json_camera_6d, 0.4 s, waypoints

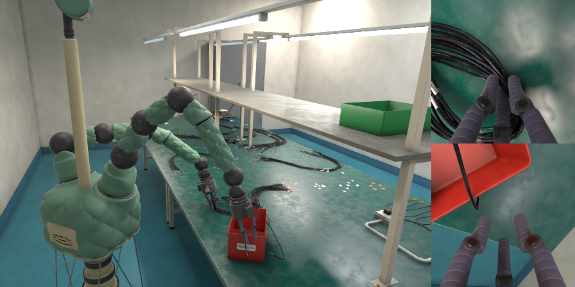R 127 359 1160, 25 96 10, 97 -24 -8, 33. L -6 343 1658, 29 95 8, -86 29 -42, 14. Camera 807, 2 -96 -28
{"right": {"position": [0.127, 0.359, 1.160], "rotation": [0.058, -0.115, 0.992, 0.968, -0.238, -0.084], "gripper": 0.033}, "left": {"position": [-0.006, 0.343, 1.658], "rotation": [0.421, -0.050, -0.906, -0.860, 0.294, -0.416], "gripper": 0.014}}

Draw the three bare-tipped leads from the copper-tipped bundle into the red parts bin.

{"right": {"position": [0.133, 0.281, 1.180], "rotation": [0.079, -0.139, 0.987, 0.959, -0.261, -0.113], "gripper": 0.041}, "left": {"position": [-0.009, 0.352, 1.658], "rotation": [0.423, -0.047, -0.905, -0.863, 0.284, -0.418], "gripper": 0.000}}
